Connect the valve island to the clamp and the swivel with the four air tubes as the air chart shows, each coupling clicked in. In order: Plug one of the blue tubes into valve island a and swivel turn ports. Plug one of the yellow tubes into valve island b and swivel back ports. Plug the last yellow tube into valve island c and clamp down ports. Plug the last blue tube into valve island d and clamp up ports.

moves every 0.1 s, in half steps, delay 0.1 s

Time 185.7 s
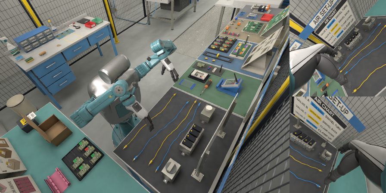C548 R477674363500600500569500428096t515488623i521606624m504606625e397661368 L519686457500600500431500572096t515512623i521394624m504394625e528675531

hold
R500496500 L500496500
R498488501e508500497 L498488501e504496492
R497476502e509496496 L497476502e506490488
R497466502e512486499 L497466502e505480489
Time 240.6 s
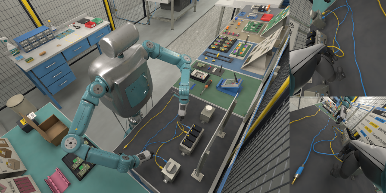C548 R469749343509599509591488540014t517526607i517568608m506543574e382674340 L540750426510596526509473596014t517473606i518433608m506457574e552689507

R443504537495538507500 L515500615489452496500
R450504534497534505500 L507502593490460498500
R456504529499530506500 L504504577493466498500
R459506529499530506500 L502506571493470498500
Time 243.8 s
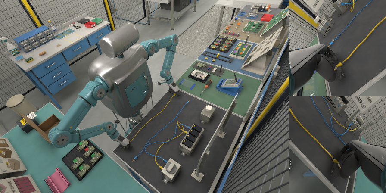C548 R433764370493600496585503447014t517526607i517568608m506543574e367674348 L533765483502600507426496567014t517473606i518433608m506457574e535675554

R502514499500500500500t500505500i500495500 L502512499t500495500i500505500
R502508499 L500508500
Ri500495500 L500504500i500505500
R498502501i500495500 Lt500498500i500505500
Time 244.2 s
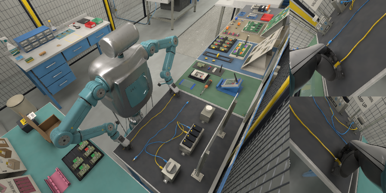C548 R434766370494600496585503447007t517531607i518562608m506543574e368675348 L534766483502600507426496567006t517469606i518438608m506457574e534676554

Rt500501500
Rt501502500i501495500 Lt500498500i500505500
Rt500503500i500495500 Lt500497500i500505500
Rt500504500 Lt500497500i500505500
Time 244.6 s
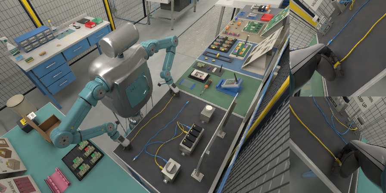C548 R434766370494600496585503447003t518533607i518558608m506543574e368675348 L534766483502600507426496567002t517466607i518442608m506457574e534676554

Rt500499500i500499500 Lt500501499i500501499
Rt501507496i501493496m500500499 Lt501494496i501508495m500500498
Rt502515491i503486491m500500497 Lt502485491i503514490m500500497
Rt503520487i504482487 Lt503480488i504518488m500500497
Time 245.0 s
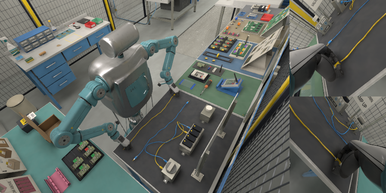C548 R434766370494600496585503447000t518535606i519556607m506543573e368675348 L533766483502600507426496567000t518465605i519444607m506457573e534676554

Rt503518489i504483488m500500497 Lm500500497
Rt503519489i504481488m500500497 Lt503481489i504519487m500500497
R500496500m500500497 L500496500m500500497
R500490500t502518489m500500497 L500490500m500500497
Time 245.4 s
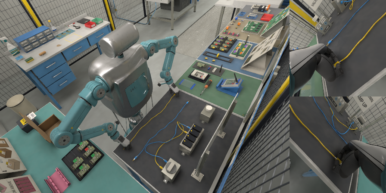C548 R433766370493600496585503447000t518536605i519556607m507543569e368675348 L533766483502600507426496567000t518464605i519444607m506457569e534676554

R506478501500496500500i504481487m500500497 L502478496500502500500
R514468501500494500500 L505468491500506500500m500500497
R537460503502484496500m500500497 L512460480500518500500
R560456507503472495500 L522456466498530501500m500500497
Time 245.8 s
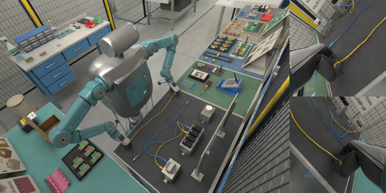C548 R439759371495600496589502455000t518536606i519556608m507543565e368672347 L535759480502600507432496573000t518463605i519444608m506456565e535672554

R586458509505462493500e526504484 L531458453498542504500
R605462514506452492500i504481486m500501498e540518480 L535464442499552506500
R617470515505448491500 L540470436499558506500t503482489m500499499
R619476515507446489500 L540476433497558505500
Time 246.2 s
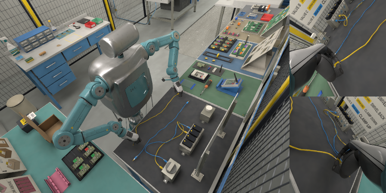C548 R458752373500600499598499483000t518536606i519556608m507544563e375676343 L542753470501600507459494591000t518463605i519444607m506456564e539668553

R622484515508446491500 L542486431497556505500
R623494517508446491500 L542494431497556505500e534524451
R623500517507446489500 L542500431498558504500
R623502517507446489500 L542502431498558504500
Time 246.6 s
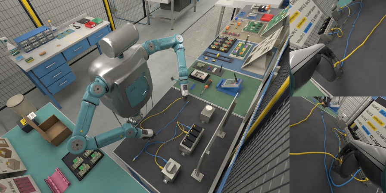C548 R487751378507600506596492526000t518536606i519556608m507544563e395683338 L552751454500600505504495600000t518463605i519444607m506456563e545673543

R618500516506448492500 L536502434498554504500
R608500514506452492500 L534500438497550505500
R605502511505454491500 L534500441497548505500
R607504510505454491500 L535502439498548504500
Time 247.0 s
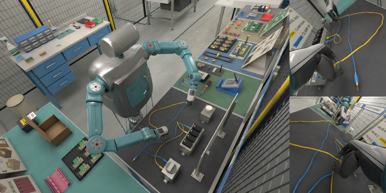C548 R510751381509599513581485557000t518536606i519556608m507544563e422681337 L559751441497600503539498592000t518463605i519444607m506456563e552680527

R605504511505456491500 L535506439498546501500
R590510508505462493500 L535512448498538501500
R568516501503472495500 L531516459498528501500
R545520494502486496500 L525520471498516501500
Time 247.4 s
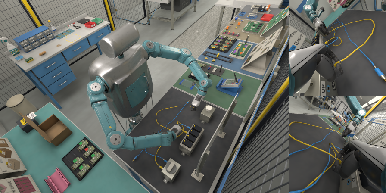C548 R528753383509598519564479574000t518536605i519556608m507544563e441688347 L566754431496600503561500580000t518463605i519444608m506456563e554685508

R527522488 L517522480
R514518488 L511516488
R508510494 L506510495
L504504499
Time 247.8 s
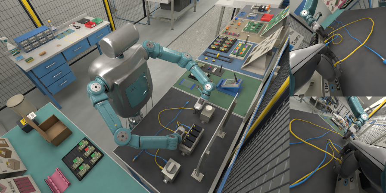C548 R530756381510598519563479574000t518536606i519556608m507544563e446691351 L569757428496600503561501579000t518464605i519444608m506456563e554687502

hold
hold
R500500497500496500500 L502500499
R502500496500494500500 L503500497
R503500495499494498500 L505500496499502498500
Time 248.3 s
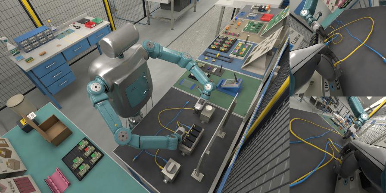C548 R530757381510598519562479575000t518536606i519556608m507544563e447691352 L569757428496600503561500579000t518464605i519444608m506456563e553687501

R503500495499494498500 L505500493t503482490i505520485
R505500493 L505500493
R508500494 L506498495
R506500495 L507498496
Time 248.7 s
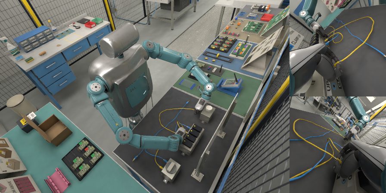C548 R532757380510598519560479578000t518536606i519556608m507544563e449691353 L570757427497600502562500578000t518464605i519444608m506456563e553687499

R505500496 L505500496
hold
hold
hold
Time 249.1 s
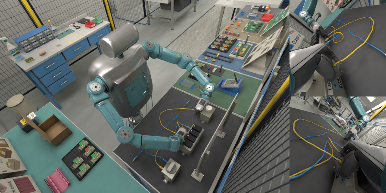C548 R532757380510598519560479578000t518536606i519556608m507544563e449691354 L570757427497600502562500578000t518464605i519444608m506456563e553687499

R505498493 L506498495
R509498490 L511498491
R514498488 L514498488
R514498488t502514492i503485489m500501500 L515498490t501486493i503515489
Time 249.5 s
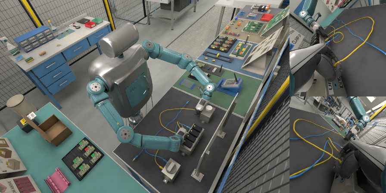C548 R532757379510598519559479578000t518536606i519556608m507544563e451691355 L571757426497600502562500578000t519464605i519444608m506456563e553687497

Rt500505498i501494497m500501500 Lt500495498i501506497
R505498493t499500500i500501500m500499500 L507498496t499500500i499500500
R502498496t499499500m500499500 L503500497t499501500i499499500
R499500498t499498500i500502500 L500502500t500502500i500498499
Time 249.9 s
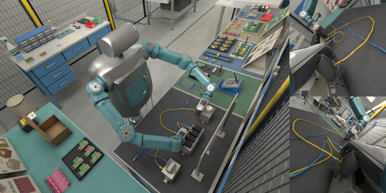C548 R533756379510598519560479578001t518535606i519557608m507544563e451691354 L572756426497600502562500578001t519465606i518443608m506456563e553687497

R489504509t500497501i500502500 L489502509t500503501i500498499
R482506515t500504499i500496498m500499511 L480502517t500497499i501504498m500501511e503494526
R485504513t501513494i502488493m500499509 L483502514t500489496i502510496m500501508
R492502506t502521488i504482488m500500504 Lt501483491i503515492m500500503
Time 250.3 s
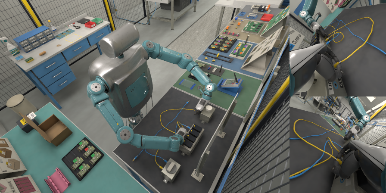C548 R531757381510598519560479577000t518537605i519555606m507543571e448691353 L569757428497600502562500579000t518464605i519445606m506457571e554686501

Rt501515492i502487492m500500497 L498502501t501486493m500500497
Rt501509495i501491495 Lt501491496i501508495
Rt500506497i501493496m500500497 Lt501493497i502508496m500500497
Rt500507497i501492496m500500497 Lt501492496m500500497
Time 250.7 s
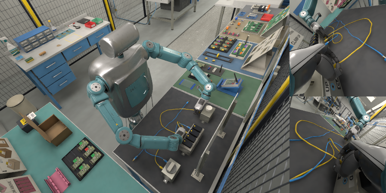C548 R531757381510598519560479577000t518539605i519554607m507543568e448691353 L569757428497600502562500579000t518462605i519445607m506457567e554687501

Rm500500497 Li502509495m500500497
hold
Rt501509496i502491495m500501498 Lt501491496m500499498
R500498500
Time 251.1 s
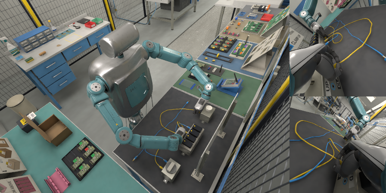C548 R531757381510598519560479577000t518539605i519554607m507543565e448691353 L569757428497600502562500579000t518462605i521446607m506457565e554686501

R502496499 L502498499
R503496495t500507496i500493496m500501499 L503496497
R506496492 L508496494
R511498488m500501500 L511496491t500490494i500510494m500499499
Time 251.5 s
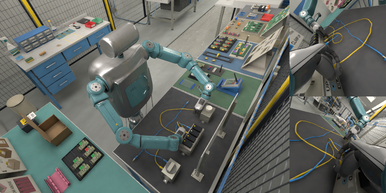C548 R531756381509598519559479578000t519539606i519554608m507545563e448691353 L569757428497600502562500578000t519461606i521446608m506456563e554686500

R513498484t500508496i501492495m500500501 L514496488t500487493i500512493
R516498482t500509496i502491495m500500502 L517496486t500485491i501514491
R517498480t500510495i502490494 L521496485t501483490i503516489
R519498479m500500502 L523496481t501481487i503519486
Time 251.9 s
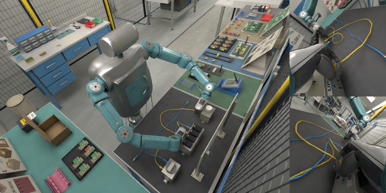C548 R532756380509598519559479578000t521539606i521554608m507545564e450691355 L570757427496600503562500578000t520461606i520445608m506455562e553687498

R521498478t498511493i499489493 L526496481t501480486i504520485
R521498478 L523498484
Rt497512493i499488492 L523496484
hold
